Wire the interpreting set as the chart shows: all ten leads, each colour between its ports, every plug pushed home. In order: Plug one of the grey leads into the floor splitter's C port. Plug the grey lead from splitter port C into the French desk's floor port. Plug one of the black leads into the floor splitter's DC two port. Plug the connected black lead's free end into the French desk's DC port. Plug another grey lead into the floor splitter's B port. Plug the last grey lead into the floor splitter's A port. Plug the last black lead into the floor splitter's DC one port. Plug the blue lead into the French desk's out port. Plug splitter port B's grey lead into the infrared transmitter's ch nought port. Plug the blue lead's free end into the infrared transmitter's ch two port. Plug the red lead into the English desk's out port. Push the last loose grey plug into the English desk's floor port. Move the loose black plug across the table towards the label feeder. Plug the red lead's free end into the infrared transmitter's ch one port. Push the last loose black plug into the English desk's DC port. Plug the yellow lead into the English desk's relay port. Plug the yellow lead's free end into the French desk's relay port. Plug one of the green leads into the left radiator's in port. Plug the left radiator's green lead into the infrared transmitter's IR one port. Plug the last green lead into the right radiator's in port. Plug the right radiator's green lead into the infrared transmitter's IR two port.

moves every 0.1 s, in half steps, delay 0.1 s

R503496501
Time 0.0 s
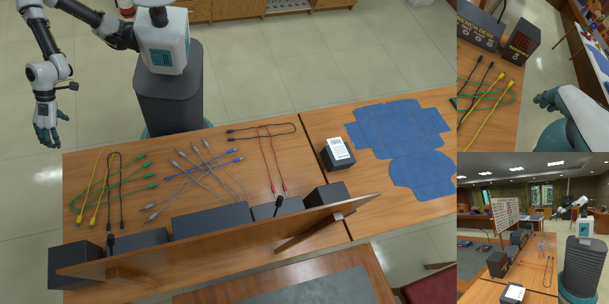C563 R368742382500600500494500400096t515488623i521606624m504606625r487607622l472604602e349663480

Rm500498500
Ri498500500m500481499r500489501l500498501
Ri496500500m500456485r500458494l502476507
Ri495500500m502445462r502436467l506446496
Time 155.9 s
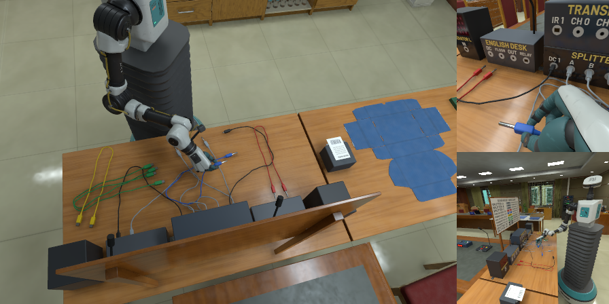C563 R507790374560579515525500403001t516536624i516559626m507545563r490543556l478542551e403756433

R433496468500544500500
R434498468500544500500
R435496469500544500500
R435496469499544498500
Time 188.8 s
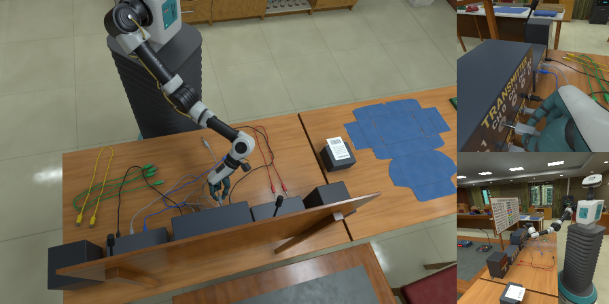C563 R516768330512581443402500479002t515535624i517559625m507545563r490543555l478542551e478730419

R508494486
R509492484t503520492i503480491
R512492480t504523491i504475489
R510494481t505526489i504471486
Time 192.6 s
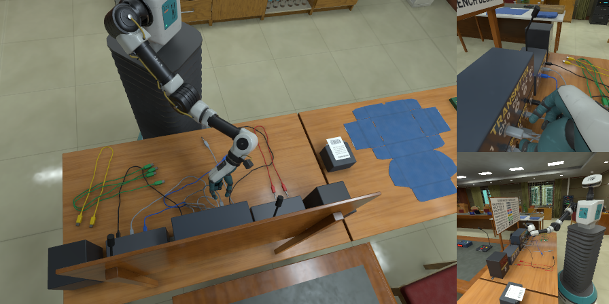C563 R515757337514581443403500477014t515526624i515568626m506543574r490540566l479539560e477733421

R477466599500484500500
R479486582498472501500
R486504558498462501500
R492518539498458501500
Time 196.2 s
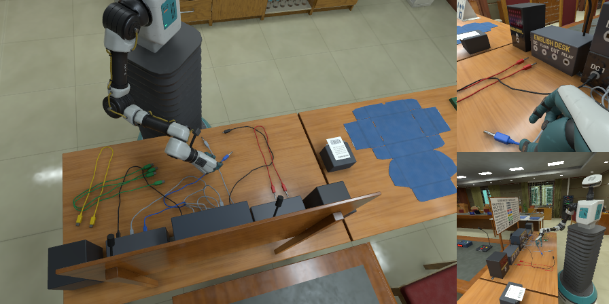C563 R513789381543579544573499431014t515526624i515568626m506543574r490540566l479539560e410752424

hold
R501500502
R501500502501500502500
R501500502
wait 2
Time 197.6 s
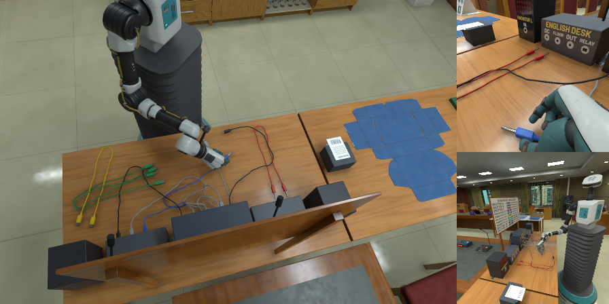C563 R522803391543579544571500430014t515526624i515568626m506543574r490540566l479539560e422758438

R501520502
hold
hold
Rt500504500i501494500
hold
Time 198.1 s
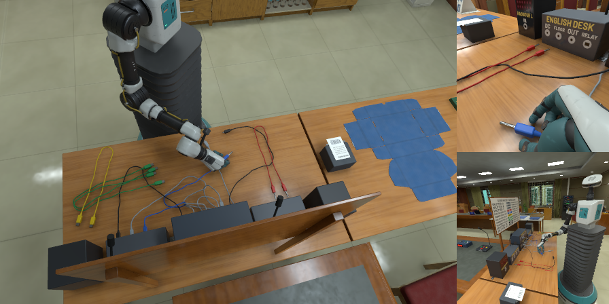C563 R522805391543579544571500430014t515526624i515568626m506543574r490540566l479539560e423758438

Rt499504500
Rt499504500i500494500
Rt499504500i500495500
Rt499505500i500494500
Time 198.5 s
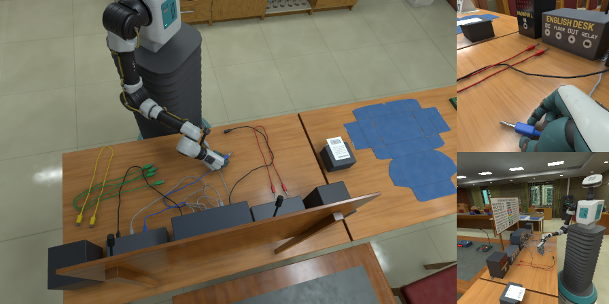C563 R522805391543579544571500430007t516530625i516561626m506543574r490540566l479539560e423758438

Rt499505500i501494500
Rt499502499i500497499
Rt499507498i501493497m500500499r500500499l500500499
Rt500512496i502488495m500500497r500500497l500500497
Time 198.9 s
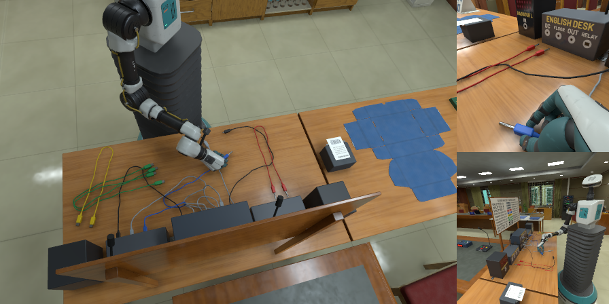C563 R522805391543579544571500430004t516532625i516557626m506543574r490540566l479539560e423758438

Rt500514495i502487495l501500497
Rt500515496m500500497r500500497
Rt500512497i502490497m500500497r500500497l501501497
Rt500510497i502491497m500500497
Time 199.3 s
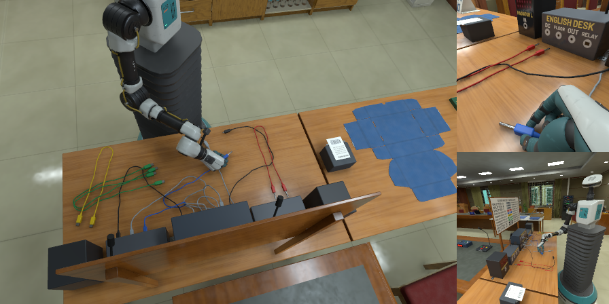C563 R522805391543579544571500430002t516533624i516556625m506544571r490540563l479539557e423758438

Rt500511496i502489496m500500497r500500497
Rt500513496i502487495m500500497r500500497l500500498
Rt500509498i501491497m500500497l500500498
R501486502t500512496i502489496m500500497r500501498
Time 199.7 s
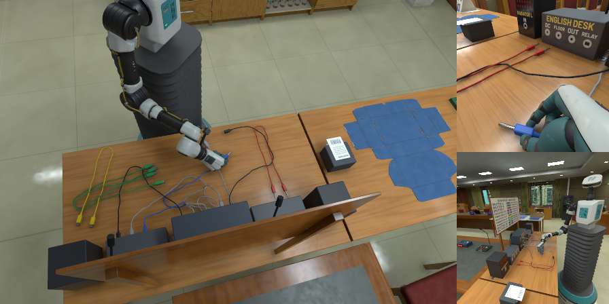C563 R522805391543579544571500430003t516533624i516557625m506544566r490540559l479540553e423758438

R501466502t501518494i503484493m500500497l500501499
R500442500499502498500t501517495i502484494m500501498r499501498l500501499
R496426497499506498500t501515495i501485494m500501498r499501498l500501499
R489426492500514500500l500501499
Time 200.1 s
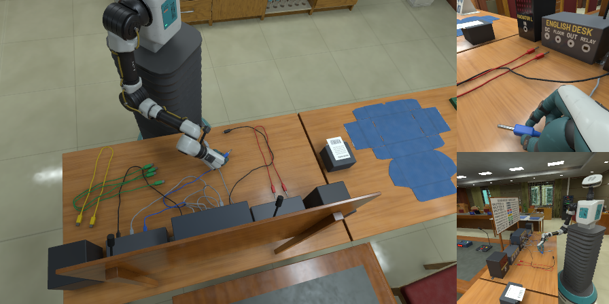C563 R522799391544579544571500429002t515533624i516557625m506544564r490541557l479541552e421758438

R481436483500528500500t502516495i503483494r500501499
R476452477500538500500t502514495i503485494r500502499
R472466474500542500500t502516495i503483494
R472474474500542500500t503519493i504480491
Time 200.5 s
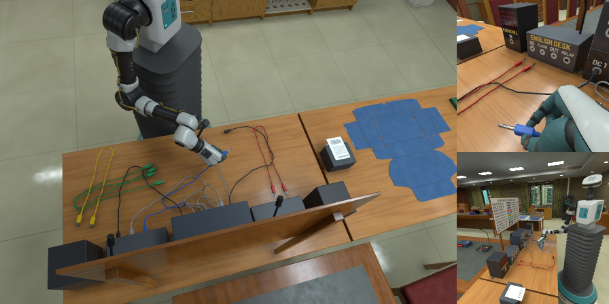C563 R518787386552579533554500416003t515533624i517557626m506545563r490543556l478542551e417758441

R472476474500544500500t503523492i504478490
R475476475500544500500t504526490i505475488
R475478475500544500500t504529487i506473486
R475478475500542500500t504532486i506470484
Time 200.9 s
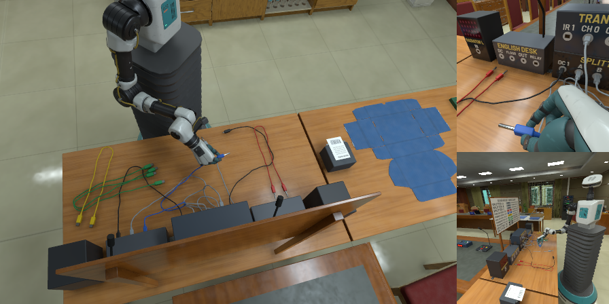C563 R514784381559579519531500405002t515533624i516556625m506545563r490543556l478542551e415759446

R475478475500542500500
R474476473498544501500
R475478475498544501500t505531486
R475478475500544500500
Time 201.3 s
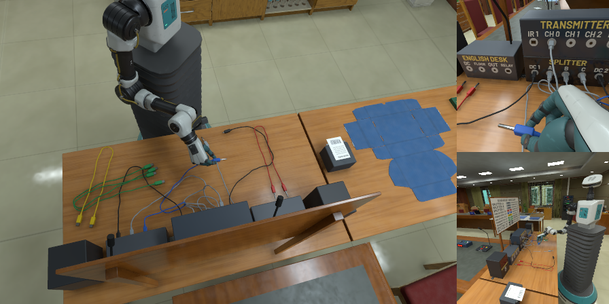C563 R508779374562579500500500400002t515534624i516556625m506545563r490543556l478542551e417760450

R475478475500544500500
R477478474500544500500
R477476474498544501500t504528488i505473486
R477476474500542500500t505531486i506470484
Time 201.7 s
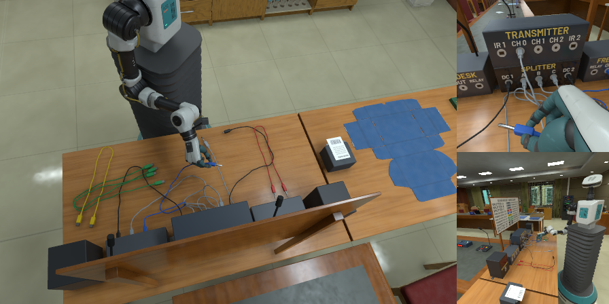C563 R503775369560578482472500404002t516534624i516556625m506545563r490543556l478542551e422760451

R477476474500542500500
R477478474500544500500t504528488i505473486
R477478474498544501500t504530487i506471485
R477478474501544502500t504527488i505474487
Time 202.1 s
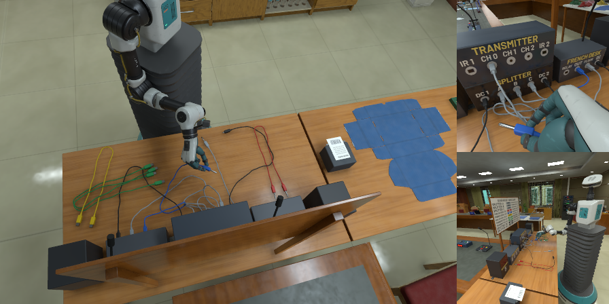C563 R498771363553578466446500416002t516534624i516556625m506545563r490543556l478542551e428760449

R478478473501542502500t504525489i505475488
R478474473500544500500t503521492i504480491l500500499
R478476473498544501500t503519493i504481492
R477476471500544500500t502514496i502486495
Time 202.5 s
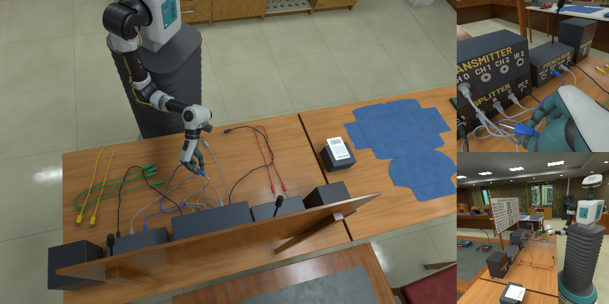C563 R494768358543578455427500432002t516534624i516557625m506545563r490543556l478542551e435759444

R477476471500542500500i501485494
R477476471500544500500i496484493
R478478469498544501500t504515495i501485494
R483484461501542502500i502486495
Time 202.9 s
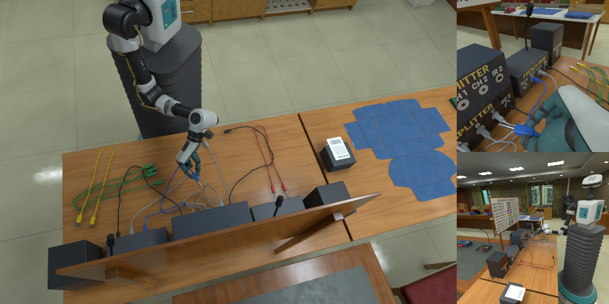C563 R489764351528578444411500455003t516533624i516556625m506545563r490543556l478542550e443756437

R488492445501536502500
R498504435500528500500
R507516430
R514520438500506500500t500516495i503483494l500500501
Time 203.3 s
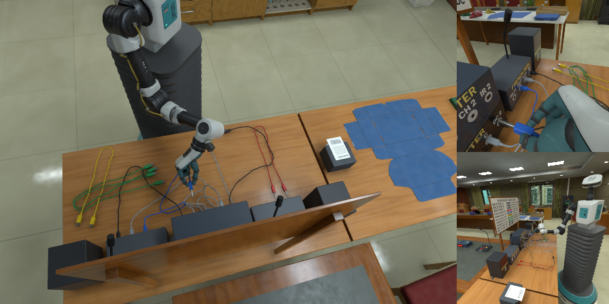C563 R487764340515578439403500476002t518534624i516557626m506545563r490543556l478542550e449751426

R512518450t501519493i504480491
R508512468t501522492i504477490
R504504486t502525490i504474487
Rt501518494i500481492l501500500
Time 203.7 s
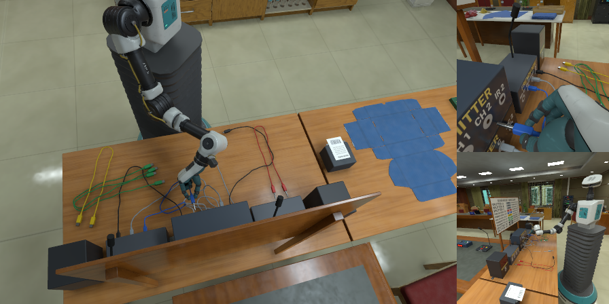C563 R489768331514578440403500477002t517534624i519556626m506545563r490543556l478542551e452748421

Rt501514495i500485494
Rt502514495
Rt502515495
Ri503486494
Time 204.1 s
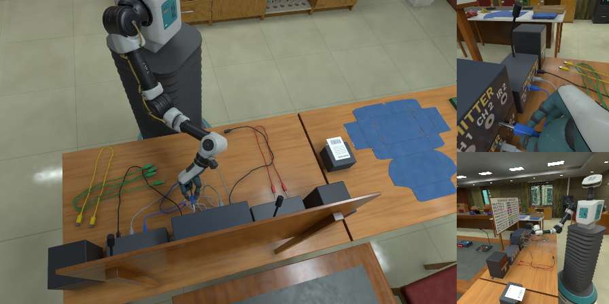C563 R489768331514578440403500477003t517533624i516556626m506545563r490543556l478542551e452748421

hold
R499494503
hold
hold
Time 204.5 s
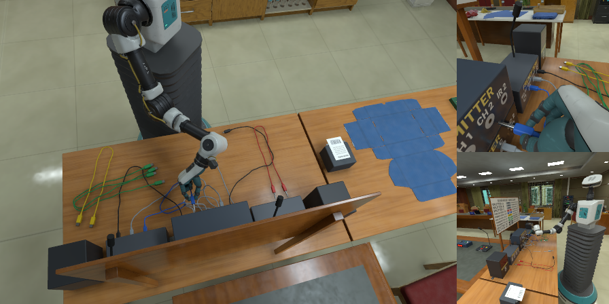C563 R489768331514578440403500477003t517533624i517557625m506545563r490543556l478542551e452748421

hold
R502496492504500500500
R504494482508498502500
R505494479508498502500
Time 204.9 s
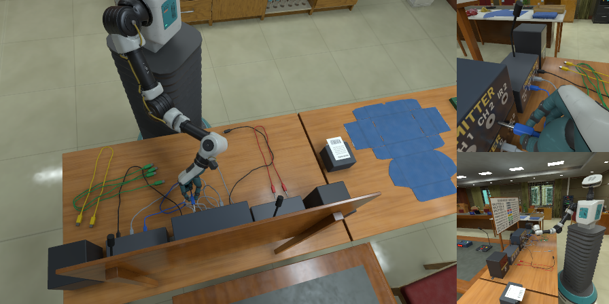C563 R489768329514580441403500476003t517533624i517557625m506545563r490543556l478542551e453747419

R503496485
R502496487503500501500
R501496490
R502496495
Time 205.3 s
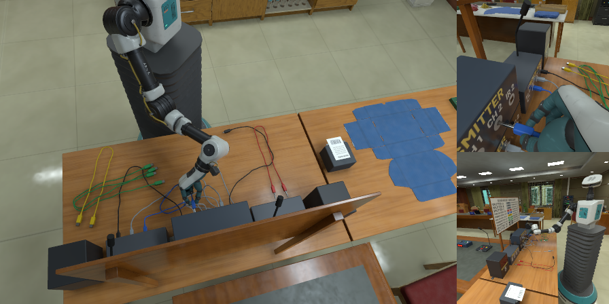C563 R490768326514582444403500476003t517533624i517557625m506545563r490543556l478542551e454744417

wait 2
R499496503
hold
R502494499t502517494i502483493
R503494494t502518494
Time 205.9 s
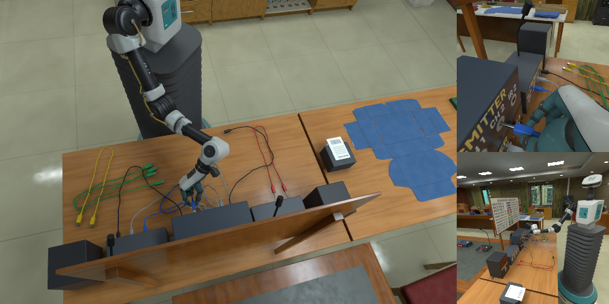C563 R490768325514582444403500476003t517533624i517557625m506545563r490543556l478542551e455744416

R507494487
R508494486i502482493
R510492485
R511492483t503521492i503478490
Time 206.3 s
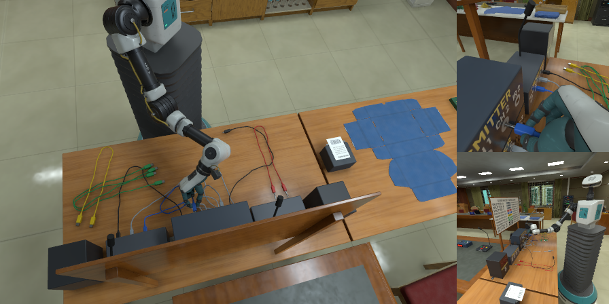C563 R491767323513582444403500476002t516534624i517558626m506545563r490543556l478542551e457742415

R511494478t504524490i504474487
R510494481t505528488i505470485
R511494478t507530486i507467482
R511494474t508533484i508464480
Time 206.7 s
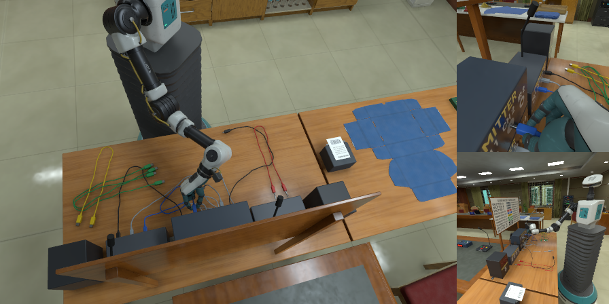C563 R492767321513582445403499477001t513536623i516558626m506545563r490543556l478542551e459740413

R512494473t506535482i508462478
hold
hold
hold
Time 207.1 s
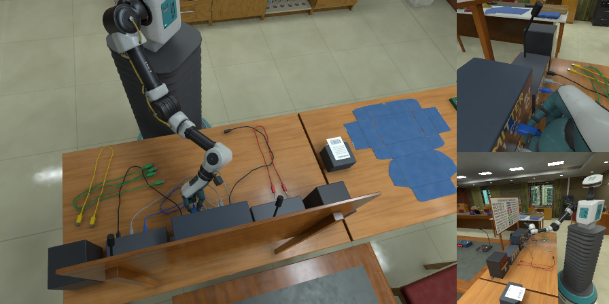C563 R492767318513582444403499477000t512536623i516558626m506545563r490543556l478542551e460738411

hold
R502494504
R498496513
R498496513
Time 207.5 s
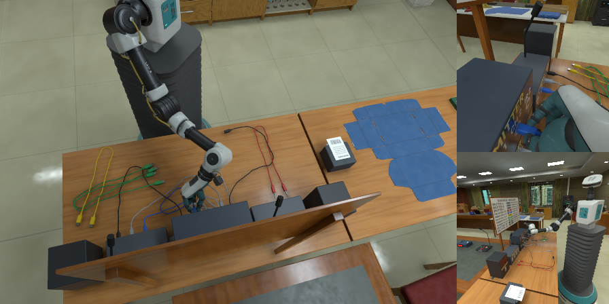C563 R492767319514582444403500476001t514536623i516558626m506545563r490543556l478542551e459739412

hold
hold
Rt504526488i506470485
Rt501509497i502489496
Rt500499500i500501500
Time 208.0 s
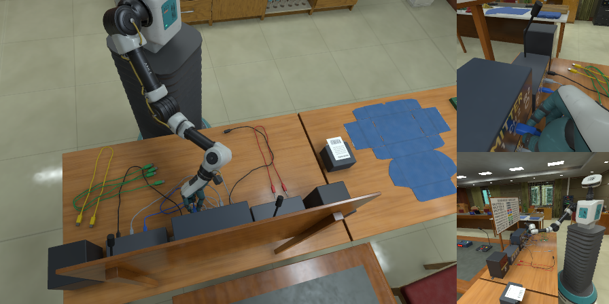C563 R492767319514582444403500476002t514535624i516559626m506545563r490543556l478542551e458740412

Rt500497500i500503500
Rt499495500i499505500
Rt500491500i499509499m500499505r500498503l500498504
Rt500493501m500499504r500499503l500499503
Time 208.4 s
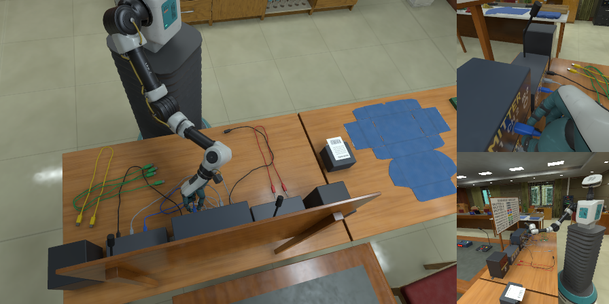C563 R492767320514582444403500476012t514528624i515566626m506544565r490542557l478540553e458740413

Rt501496501i500504500m500499508r500498506l501498506
Ri499500500m500500505r500499503l501499504
Ri500498500l500500503
Rm500500502r500498503l500500502
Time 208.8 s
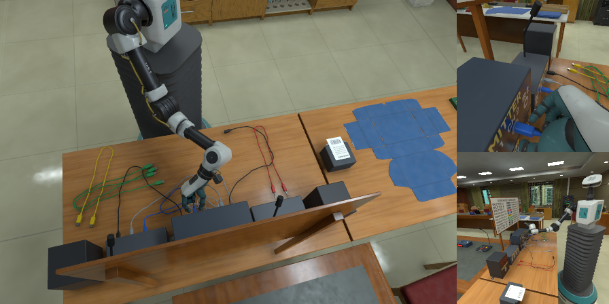C563 R492767320514582444403500476015t515526625i515568626m506544571r490541562l478539557e458740413

Rm500500502r500499504
Rm500500502r500500504
Rm500500502r500500502l501500501
R498486508m500500502r500500501
R495470516
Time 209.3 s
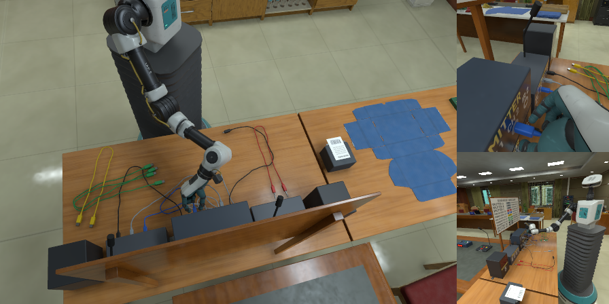C563 R492767320514582444403500476015t515526625i515568625m507543573r490540566l479539559e458740413

R491454534
R486446558
R481446581
R476446598
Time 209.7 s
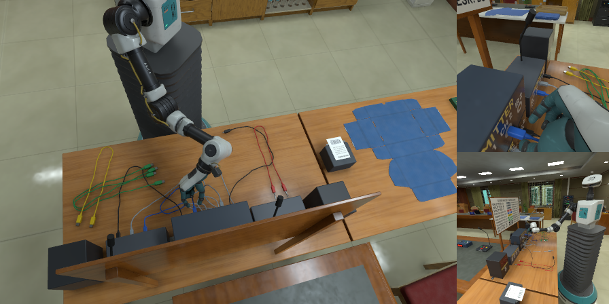C563 R490758329514582444403500476015t515526625i515567625m507543574r490540566l479539559e455744417

R481464599497502499500
R496496593496504500500
R509524575495504498500
R515532553495504498500
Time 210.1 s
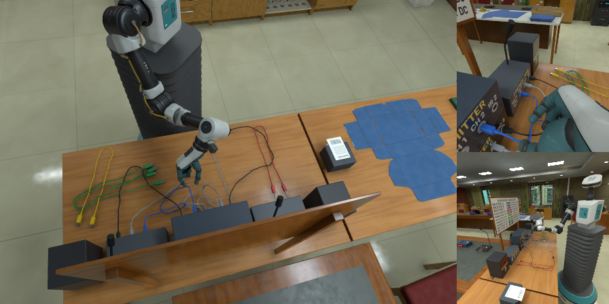C563 R488755344514580442403500477014t515526625i515567625m507543574r490540566l479539559e453751428

R512524530495504498500
R506512515
hold
hold
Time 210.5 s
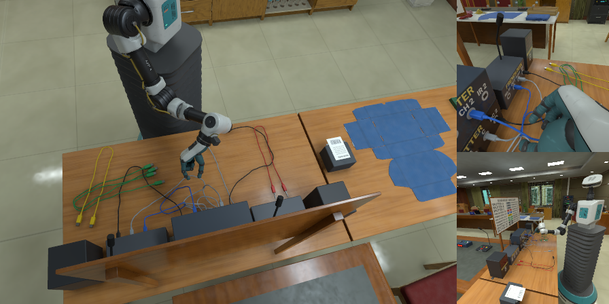C563 R490760349513579440402500479014t515526625i515567625m507543574r490540566l479539559e454752432

hold
B504504500
B511511500
B519519500
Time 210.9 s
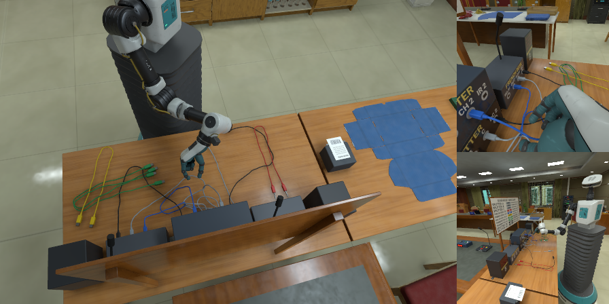C563 R491759350514579440402501479014t515526625i515567625m507543574r490540566l479539559e456752433

R512498505 B526526500
B533534500
B539540500
B544544500
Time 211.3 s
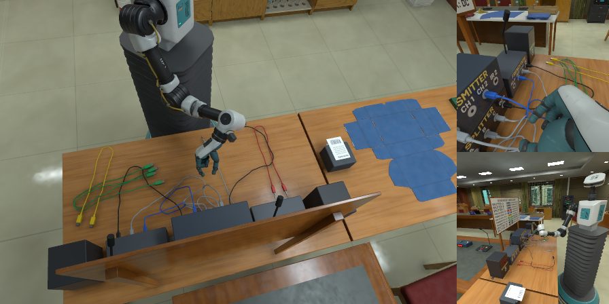C563 R510759355513579440402500479014t515526625i515567625m507543574r490540566l479539559e474752438

B548548500
B549549500
B550550501
B550550501
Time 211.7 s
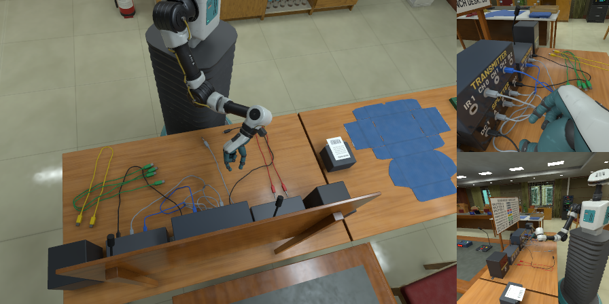C563 R537760361513579440402500479014t515526625i515567625m507543574r490540566l479539559e501752444

B548549500
B545546500
B541541500
B535535500
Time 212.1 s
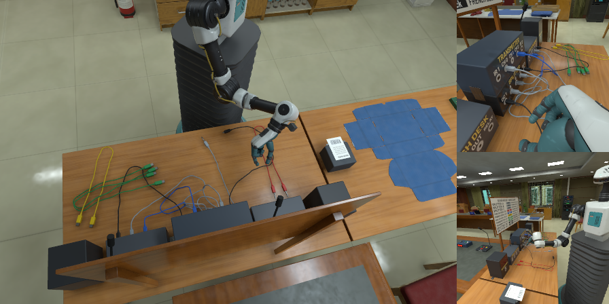C563 R566760369513579440402500479014t515526625i515567625m507543574r490540566l479539559e526752451

B528529500
B521521500
B513512500
hold
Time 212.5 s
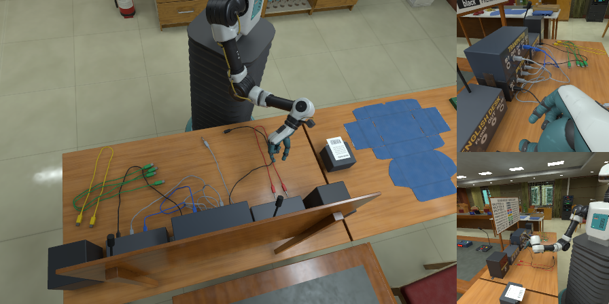C563 R576759371513579440402500479014t515526625i515567625m507543574r490540566l479539559e539752454

hold
hold
hold
hold
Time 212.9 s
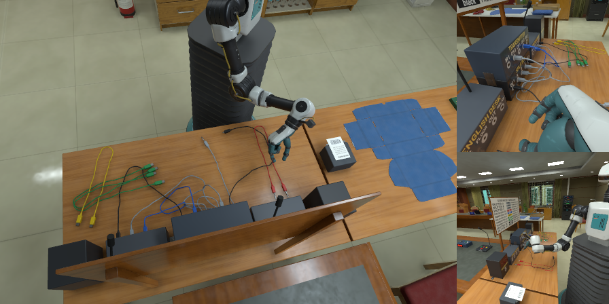C563 R575760371513579440402500479014t515526625i515567625m507543574r490540566l479539559e539752454

hold
hold
hold
hold
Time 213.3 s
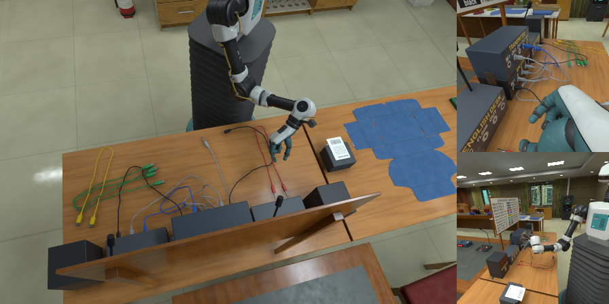C563 R576760371513579440402500479014t515526625i515567625m507543574r490540566l479539559e539752454

R496518502
R497544504
R497576504
R496594502
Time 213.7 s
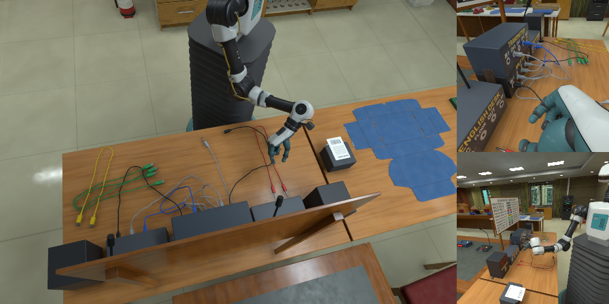C563 R575767371513579440402500479014t515526625i515567625m507543574r490540566l479539559e537753456

R496604500
R494600501
R496576502
R497554504
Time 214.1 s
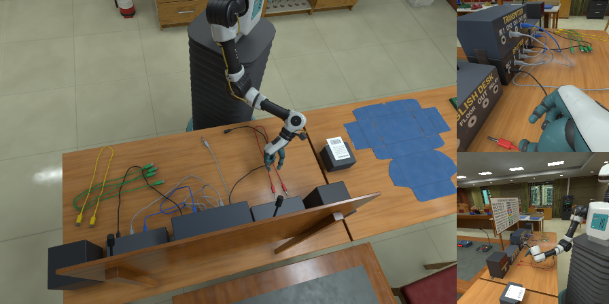C563 R575786371513579440402500479014t515526625i515567625m507543574r490540566l479539559e535755458

R499526503
hold
hold
hold
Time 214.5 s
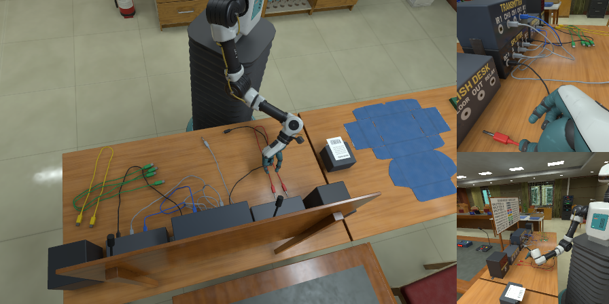C563 R574790371513579440402500479014t515526625i515567625m507543574r490540566l479539559e534755458

R503506485
R509520466500502500500
R515534444500504500500
R518542438500504500500
R513544449
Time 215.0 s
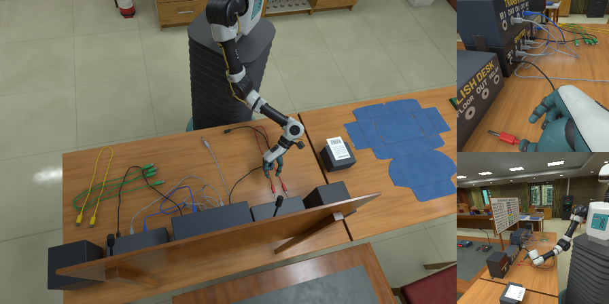C563 R577796362512579440402500481014t515526625i515567625m507543574r490540566l479539559e540751451

R506544469500502500500
R502540487
R502532499
R500518504
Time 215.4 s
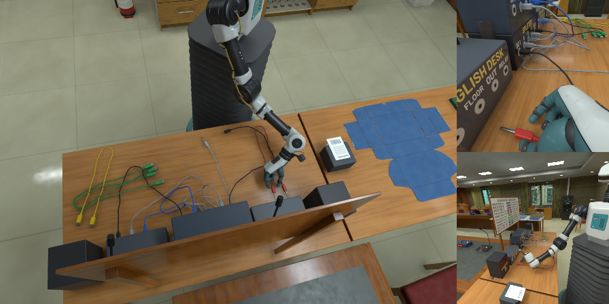C563 R578804357511579439402500482014t515526625i515567625m507543574r490540566l479539559e545747447

hold
R499498503
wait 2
Rt499506500i500495500
hold
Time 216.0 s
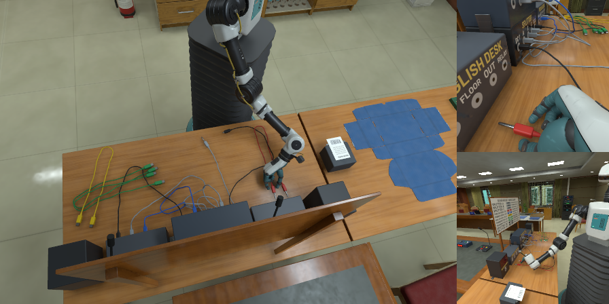C563 R578805358512579439402500482013t516527625i515567626m507543574r490540566l479539559e545747447

Ri500495500
R498498501t499506500i500494500
Rt499505500
Rt499506500i501494500
